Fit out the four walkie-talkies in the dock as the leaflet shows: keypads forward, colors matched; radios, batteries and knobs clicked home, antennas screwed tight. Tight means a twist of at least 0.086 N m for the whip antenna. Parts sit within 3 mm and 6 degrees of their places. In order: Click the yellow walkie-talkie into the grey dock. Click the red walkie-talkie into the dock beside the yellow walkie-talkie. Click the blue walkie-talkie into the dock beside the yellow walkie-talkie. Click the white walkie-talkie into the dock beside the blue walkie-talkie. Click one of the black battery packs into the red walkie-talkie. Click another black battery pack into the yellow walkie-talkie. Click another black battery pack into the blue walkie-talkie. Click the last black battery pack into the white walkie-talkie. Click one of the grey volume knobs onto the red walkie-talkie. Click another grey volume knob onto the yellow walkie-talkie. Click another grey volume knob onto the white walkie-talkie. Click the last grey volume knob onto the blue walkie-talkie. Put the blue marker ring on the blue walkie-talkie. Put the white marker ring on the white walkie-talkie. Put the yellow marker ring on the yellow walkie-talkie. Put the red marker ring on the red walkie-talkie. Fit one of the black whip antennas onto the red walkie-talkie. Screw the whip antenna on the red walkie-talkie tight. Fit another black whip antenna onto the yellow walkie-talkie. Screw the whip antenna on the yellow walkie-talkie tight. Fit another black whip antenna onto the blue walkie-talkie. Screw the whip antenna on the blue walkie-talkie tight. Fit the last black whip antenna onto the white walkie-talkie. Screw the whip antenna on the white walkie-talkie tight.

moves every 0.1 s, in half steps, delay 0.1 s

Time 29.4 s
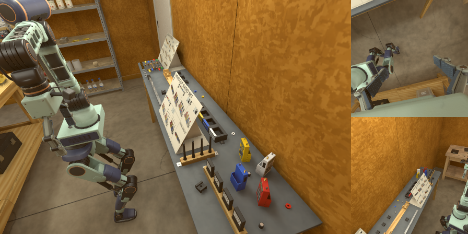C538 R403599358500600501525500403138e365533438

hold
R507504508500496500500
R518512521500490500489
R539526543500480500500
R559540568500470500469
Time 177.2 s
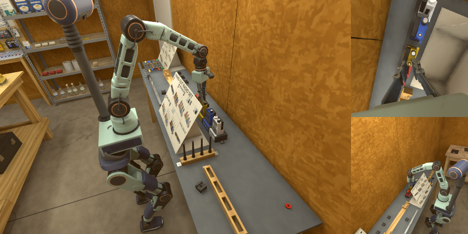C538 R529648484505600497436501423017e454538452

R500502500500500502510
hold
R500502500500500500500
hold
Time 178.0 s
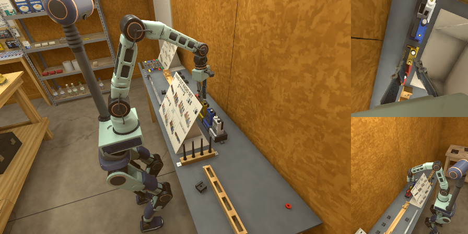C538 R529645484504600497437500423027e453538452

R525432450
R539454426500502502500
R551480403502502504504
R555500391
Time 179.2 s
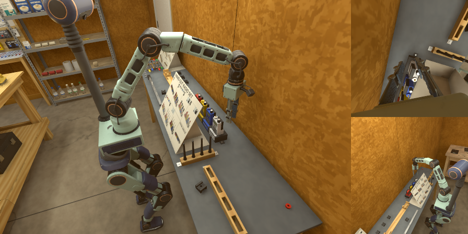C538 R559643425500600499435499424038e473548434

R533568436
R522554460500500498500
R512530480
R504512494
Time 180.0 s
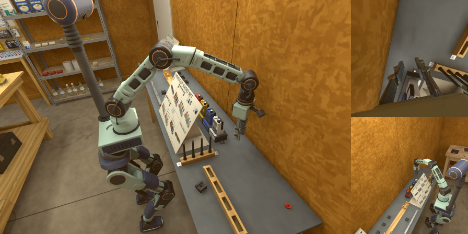C538 R566657412500600500434500425038e483559427

B500495500
B500490500
B500485500
B500479500
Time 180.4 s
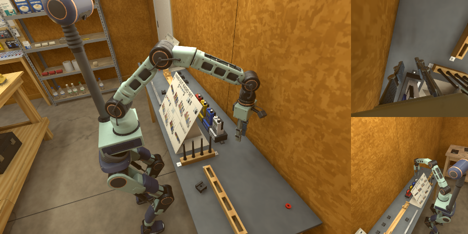C538 R566657410500600500434500425038e484558425

B500475500
B500471500
B500469500
B500466499
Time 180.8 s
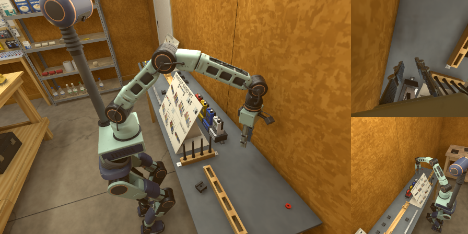C538 R570657399500600500434500425038e487558415

B500464499
B500463500
B500463500
B500464500
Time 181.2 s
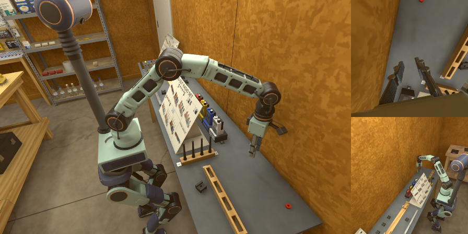C538 R575657383500600500434500425038e492558401

B500466500
B500468500
B500471500
B500475500
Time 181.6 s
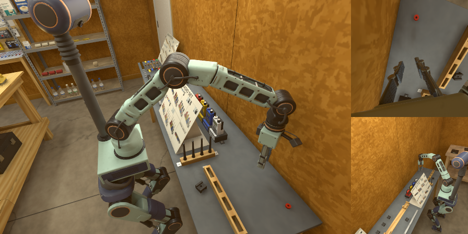C538 R579657369500600500434500425038e496558386

B500479500
B500484499
B500489499
B500494500
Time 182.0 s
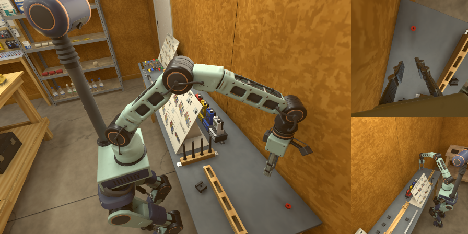C538 R582657361500600500434500425038e499558377

hold
hold
hold
hold
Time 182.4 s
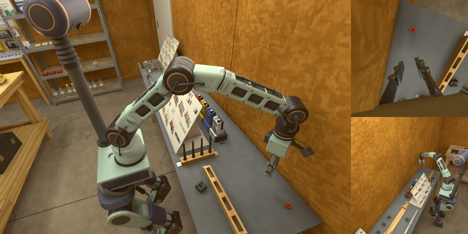C538 R582657361500600500434500425038e500558376

hold
R508504484
R520508464
R533516434
R545526413
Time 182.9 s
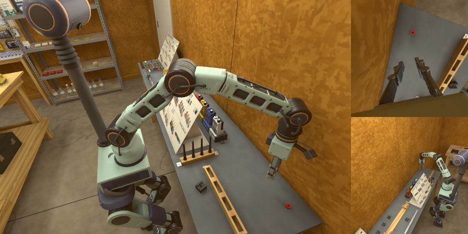C538 R584658357500600500434500425038e501561374

R545548413500502500500
R537566429
R523564456
R512548476
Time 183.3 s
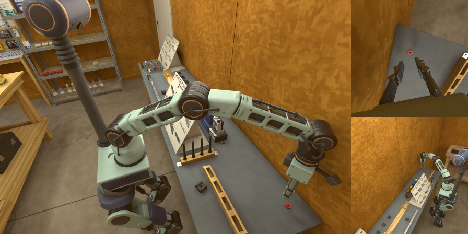C538 R593667340499600500433500425038e511577365

R506522494
R502508500
R500502502500500500500
R500500500
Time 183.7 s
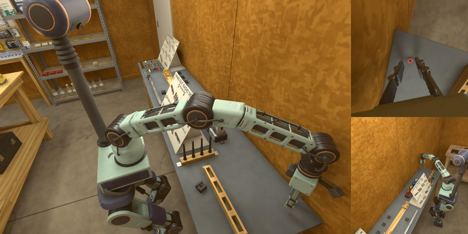C538 R594674337500600500433500425038e513582363

hold
hold
R500508500
R500516498500500498500
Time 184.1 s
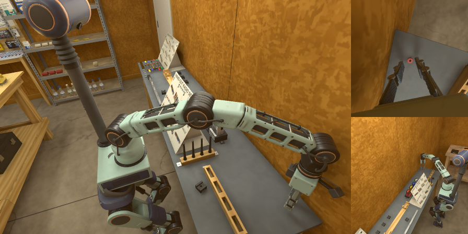C538 R594674337499600500433500426038e513583363

R498522498
R498520498
R500516498
R500510500500500500462
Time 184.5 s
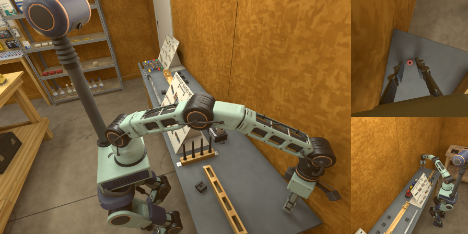C538 R594678336500600500433500426038e513583363

R500502500
hold
hold
hold
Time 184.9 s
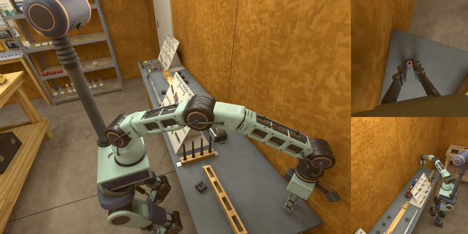C538 R594679336500600500433500426018e513584363

hold
R500498500
R500484500
R498462504
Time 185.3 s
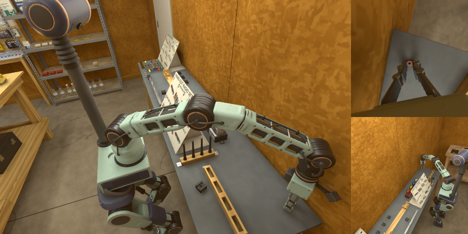C538 R594678336500600500433500426018e513584363

R492432520
R483412542
R471410570
R461422589
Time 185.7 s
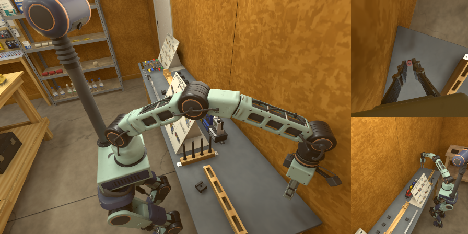C538 R592663342501600500433501425018e510575366

R457436603
R455446607
R454456611
R452460613
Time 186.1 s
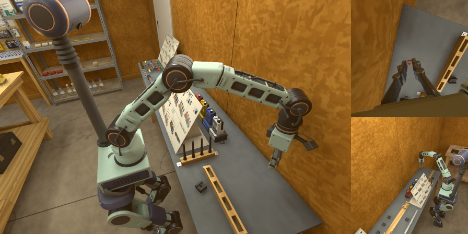C538 R581648367501600500433500425018e496554380

R452466615
R454470617502498502500
R454472617
R452474617e460472531
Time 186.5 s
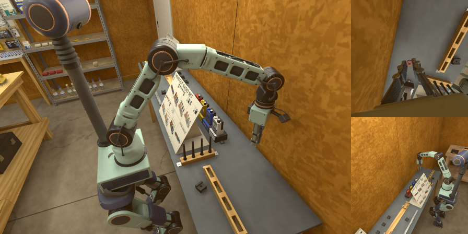C538 R572642389501600500434500425018e488547387

R452476615
R452478617
R452480617500498502500
R452482617
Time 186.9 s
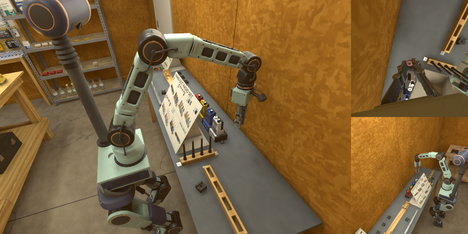C538 R561637414500600500434500425018e479541395

R454484615
R452486617
R450486621502498502500
R452488617
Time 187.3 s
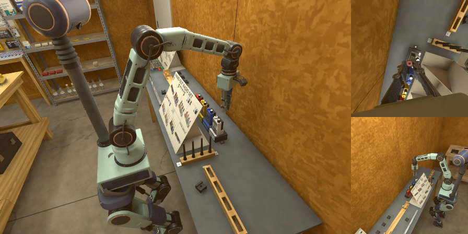C538 R550634440500600499435499424018e474540402

R452492617
R452494619502500500500
R452498621
R452502619502498500500
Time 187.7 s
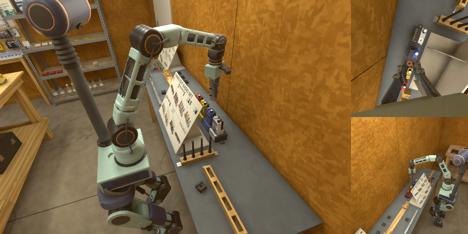C538 R540632465499600500435499424018e473541410

R452508619
R452514617
R454526613
R455532605
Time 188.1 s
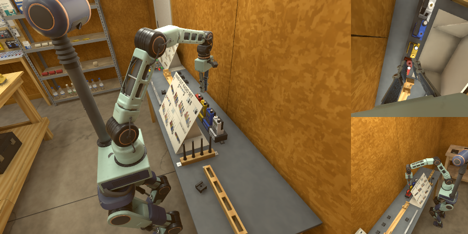C538 R529634491499600500436499423018e474546422

R469532576502498500500
R483526544
R492514520
hold
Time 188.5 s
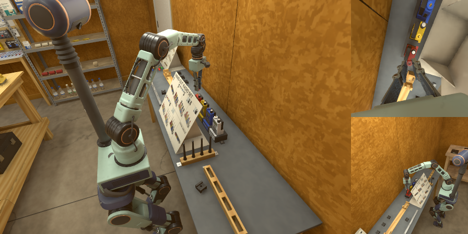C538 R523640505499600500436499423018e476552432

R500500500
hold
R500502500
R498508496
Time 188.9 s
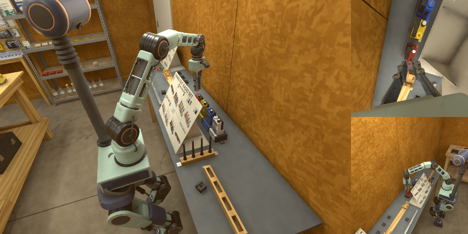C538 R523641505499600501436500423018e476552433

R496516494e504500494
R498518496500500498500e504502496
R500516500e504502500
R498516502
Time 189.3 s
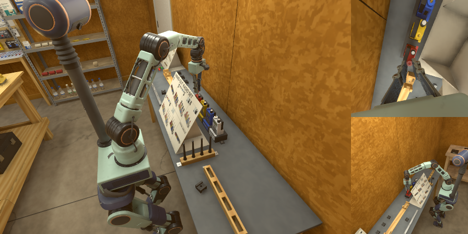C538 R522644505500600500436500423018e476552432

R500518500
R500520500
R500520500
R500514500
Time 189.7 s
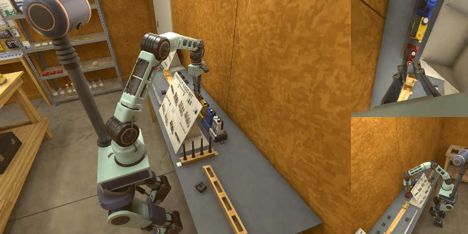C538 R522648505500600500436500423018e477553433

hold
hold
R500504500500500500510
R500504500500500500509
hold
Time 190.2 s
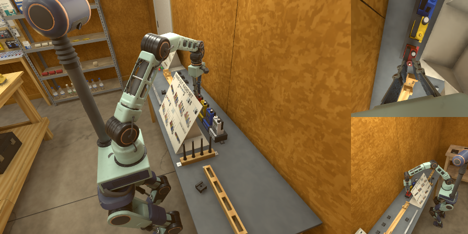C538 R522648505500600501436500423018e477553433

hold
R500490500
R500474500
R506448494500498500500
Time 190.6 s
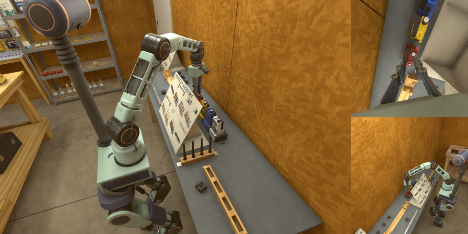C538 R522648505500600500436500423027e477553433

R514422482498494500500
R529414460498488500500
R547426433500478502500
R559446411500470502500
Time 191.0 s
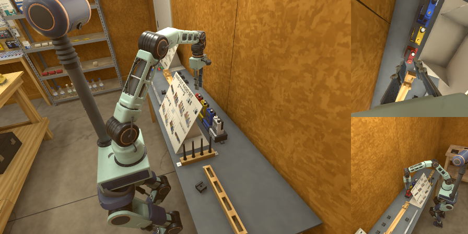C538 R527632499500600500442500419027e476548426

R559464399500466500500
R550478391498464500500
R546484383498462500500
R536490381498460500500
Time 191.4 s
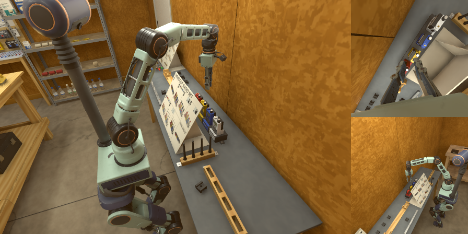C538 R538625479500600501462501408027e476544416

R528492378498458500500
R516494376498458500500
R504500374498460500500
R490504374498460500500
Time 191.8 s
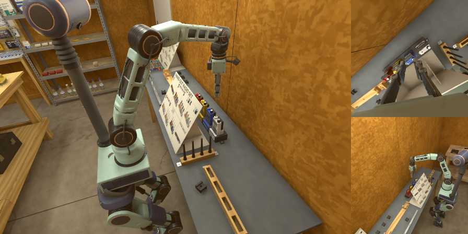C538 R544623454500600501491501400027e472539404

R480508378498460502500
R470518380498462502500
R462530385498464500500
R459546395498466500500
